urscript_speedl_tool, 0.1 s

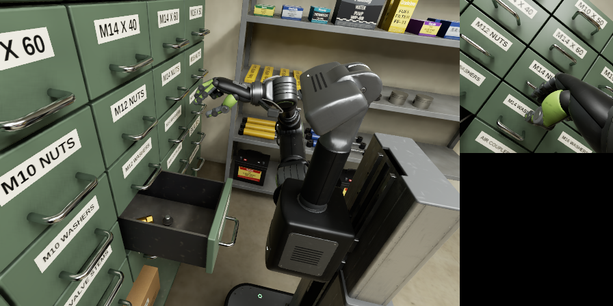R -44 268 613, -70 71 -3, -71 -69 14, 30, tips 16 27 113, 25 73 114, 7 73 114, -12 46 64, -26 44 58. Camera 524, 5 56 83, 100 -9 0

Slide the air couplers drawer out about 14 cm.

speedl(in_tool([-0.014, -0.068, 0.070, 0.00, 0.00, 0.00]), a=5)
rq_move(163)
set_thumb([0.000, 0.000, 0.000])
set_index([0.000, 0.000, 0.000])
set_middle([0.000, 0.000, 0.000])
set_ring([0.000, 0.000, 0.000])
set_little([0.000, 0.000, 0.000])
